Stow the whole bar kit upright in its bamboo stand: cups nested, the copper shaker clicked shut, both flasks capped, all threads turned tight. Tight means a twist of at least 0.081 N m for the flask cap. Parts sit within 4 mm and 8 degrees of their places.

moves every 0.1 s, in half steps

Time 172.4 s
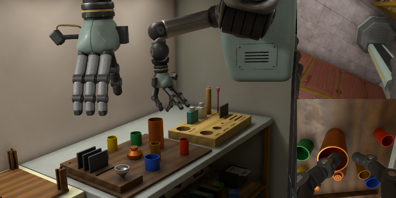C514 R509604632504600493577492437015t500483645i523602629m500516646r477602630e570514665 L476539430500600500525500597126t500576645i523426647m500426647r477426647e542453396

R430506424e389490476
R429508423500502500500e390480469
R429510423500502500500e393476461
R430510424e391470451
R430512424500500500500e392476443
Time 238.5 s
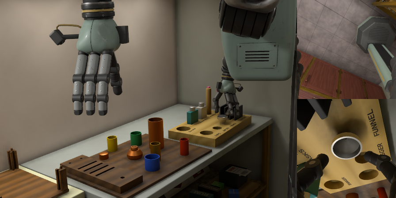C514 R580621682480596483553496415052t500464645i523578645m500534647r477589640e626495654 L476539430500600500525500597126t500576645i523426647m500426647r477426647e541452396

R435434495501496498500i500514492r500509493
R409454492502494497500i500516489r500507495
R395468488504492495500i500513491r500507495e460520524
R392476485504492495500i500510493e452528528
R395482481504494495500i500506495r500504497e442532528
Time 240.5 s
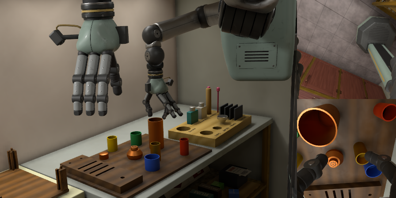C514 R503606616501600496576497435053t500463645i523599632m500534647r477603629e556513662 L476539430500600500525500597126t500576645i523426647m500426647r477426647e541452396

R488554416502496497500e409512463
R492566430501496498500e426530462
R496558453
R498542470500498500500
R500522487
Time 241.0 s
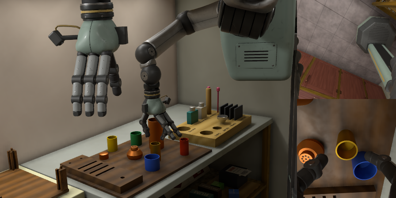C514 R500621599503600498578497437053t500463645i523599632m500534647r477603629e539519653 L476540430500600500525500597126t500576645i523426647m500426647r477426647e542452395

R502506497
hold
hold
hold
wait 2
R503500502
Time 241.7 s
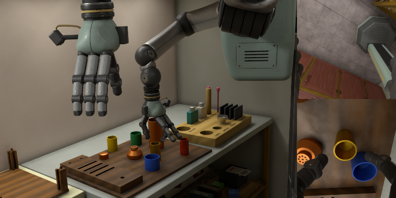C514 R500622598502600498578497437053t500463645i523599632m500534647r477603629e539520653 L476539430500600500525500597126t500576645i523426647m500426647r477426647e541452395

hold
R503498502
hold
hold
R502518501t500501500
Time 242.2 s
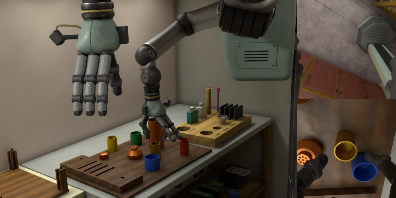C514 R500622599502600498578497437053t500463645i523599632m500534647r477603629e539520653 L476539430500600500525500597126t500576645i523426647m500426647r477426647e542452395

R500534500
R501536498
R502530501
R502518501
hold
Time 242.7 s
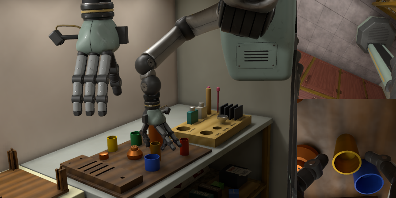C514 R500630599503600498578497437053t500464645i523599632m500534647r477603629e538524651 L476539430500600500525500597126t500576645i523426647m500426647r477426647e542452395

R503498500
hold
Rt500502500i500503497m500498500
Rt500505500m500495500
Rt500509500m500491500
Rt500511500m500489500
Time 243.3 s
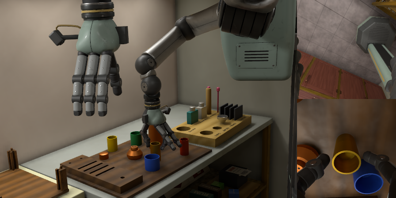C514 R500630599502600498578497437045t500467645i523598633m500530647r477603629e538524651 L476539430500600500525500597126t500576645i523426647m500426647r477426647e541452395

Rt500504499m500494499r500499501
Rt500501500i500504496m500499500r500500501
Rt500503499m500495499
Rt500508498i500502498m500489497r500496503
Rt500512497i500498501m500483495r500493506
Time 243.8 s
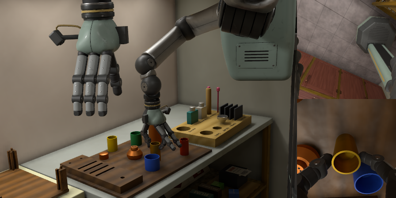C514 R500630599502600498578497437034t500472645i523598633m500525647r477601630e538524651 L476539430500600500525500597126t500576645i523426647m500426647r477426647e542452395

Ri500496504r500492506
Rt500511497i500495504m500484495r500494504
Rt500511497i500496503r500496503
Rr500499501
Ri500497502
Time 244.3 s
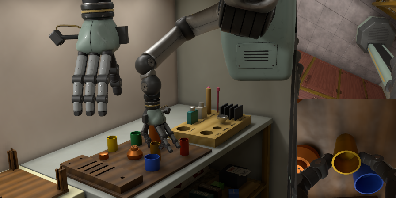C514 R500630599502600498578497437033t500473645i523591639m500524646r477589640e538524651 L476539430500600500525500597126t500576645i523426647m500426647r477426647e542452395

hold
R502496501
R503480505
R503460512i500498501r500499500
R504436524502502501500
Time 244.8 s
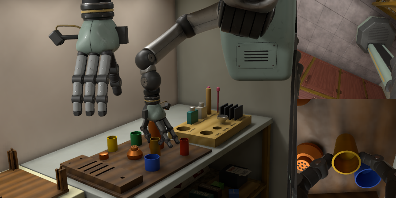C514 R500624601502600498578497437033t500473645i523588641m500524646r477588640e540522653 L476540430500600500525500597126t500576645i523426647m500426647r477426647e542452395

R505418535
R505408542499504502500i500497502r500496502e534438527
R507406546499504502500i500497502r500494503e540436527
R508408547500504503500
R507412552499506504500i500499500r500494503
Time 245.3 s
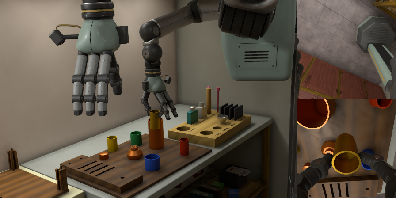C514 R501599613499600498575499434033t500473645i523584643m500524646r477583643e551508660 L476539430500600500525500597126t500576645i523426647m500426647r477426647e542452396

R511434570499508507500
R514460588497510510500r500495502
R523484597496512512500i500498501
R527496601497514510500i500496502
R536504600497516508500
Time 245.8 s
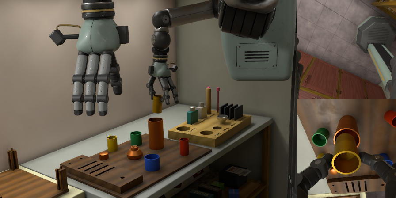C514 R506592638490599495567503426033t500473645i523582644m500524646r477577645e577505666 L476539430500600500525500597126t500576645i523426647m500426647r477426647e542452395

R541506594498516506500
R552514585499516502500
R563520575500514497500i500498501
R574526564501514496500
R584530552501516496500
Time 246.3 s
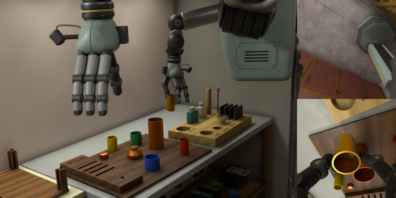C514 R523598659490599496556502417033t500473645i523579645m500524646r477577645e598506665 L476539430500600500525500597126t500576645i523426647m500426647r477426647e541452396

R590530538501516493500
R594532526500514490500e556504484 Le497500500
R596534517502514491500
R594534511502512491500
R599536504502512491500
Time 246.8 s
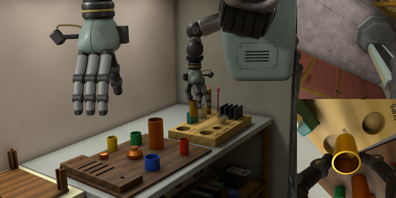C514 R549608665498600497545499410033t500473645i523579645m500524646r477577645e615506660 L476539430500600500525500597126t500576645i523426647m500426647r477426647e541452396

R598536502501512493500
R592534499499510494500e554496474
R584534498501508496500e550500473 Le499504502
R564534497501506498500
R540530498
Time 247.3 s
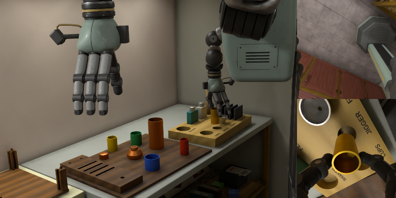C514 R570618665501600498537498407033t500473645i523579645m500524646r477577645e628504653 L476539430499600500525500597126t500576645i523426647m500426647r477426647e541453396

R518518499
hold
hold
R501498498
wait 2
R502498497
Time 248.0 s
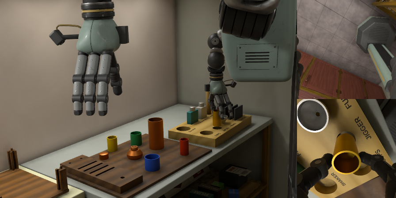C514 R572619665501600498537498407033t500473645i523579645m500524646r477577645e629504653 L476539430500600500525500597126t500576645i523426647m500426647r477426647e541453396

R501498496
hold
hold
hold
R504500498
R504506498
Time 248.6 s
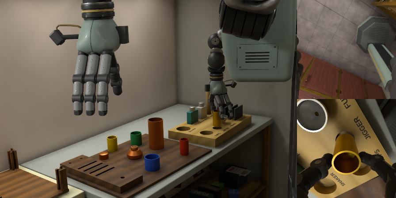C514 R572620665501600498537498407033t500473645i523579645m500524646r477577645e629504652 L476539430500600500525500597126t500576645i523426647m500426647r477426647e541453396

R503508500
R501508498
R501510498
R501510498
R503508500
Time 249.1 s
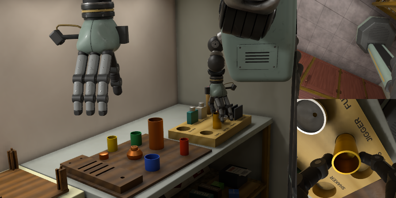C514 R572623665501600498537498407033t500473645i523579645m500524646r477577645e627504653 L476539430500600500525500597126t500576645i523426647m500426647r477426647e541453396

R503508500
R501508498
R501508498
R501508498
R501508498
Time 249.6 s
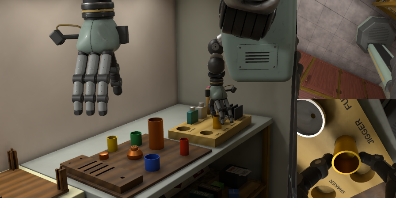C514 R572626665501600498537498407033t500473645i523579645m500524646r477577645e626505654 L476539430500600500525500597126t500576645i523426647m500426647r477426647e541453396

R501508498
R501510498
R501510498
R501508498
R504508498
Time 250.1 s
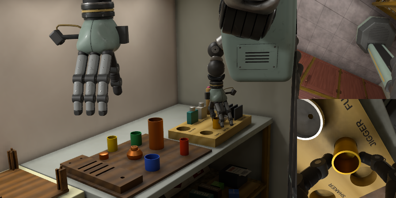C514 R572629665501600498537498407033t500473645i523579645m500524646r477577645e624505655 L476539430500600500525500597126t500576645i523426647m500426647r477426647e541453396

R504508498
R501506498
hold
R501498498
hold
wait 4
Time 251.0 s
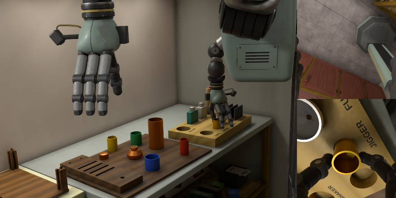C514 R572630665501600498537498407033t500474645i523579645m500524646r477577645e623505656 L476539430500600500525500597126t500576645i523426647m500426647r477426647e541453396

R501498498500502500500t500508498m500488497
R501498498500504500500t500502499m500497499
Rt500499500m500501500
hold
R503496500t500499500
R503492500t500499500m500501500
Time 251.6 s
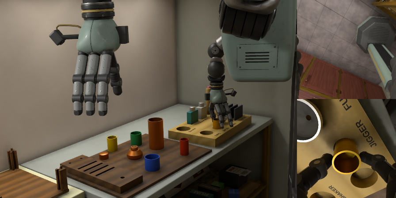C514 R572629665501600498536497407036t500472645i523579645m500526647r477577645e623505656 L476539430500600500525500597126t500576645i523426647m500426647r477426647e541453396

R501478498500498500500t500496500m500503500
R501460498t500492500i500509495m500508500r500510495
R494434495t500490500i500514492m500510500r500517491
R478418493t500488500i500517489m500512500r500517491
R446434488t500490500i500513491m500510500r500515490e485504509
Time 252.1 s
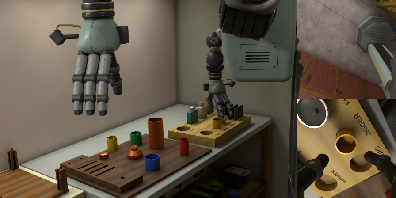C514 R569616664501600498536498407055t500463645i523591638m500535647r477592638e628503653 L476539430500600500525500597126t500576645i523426647m500426647r477426647e541453396

R413460484500502500500i500511492r500510492e445516530
R395478481500504500500e421516542
R392484478i500504496r500504496e408514539
R396484473500504500500i500502498
R401482467500504500500
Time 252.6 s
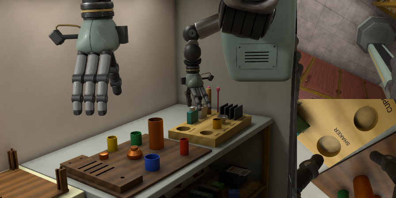C514 R542609659501600498534498406067t500457645i523601630m500542647r477601630e608506662 L476539430500600500525500597126t500576645i523426647m500426647r477426647e541453396

R404484460500504500500
R404484454500506500500
R408486445500506500500
R413488436500504500500
R423492426500504500500
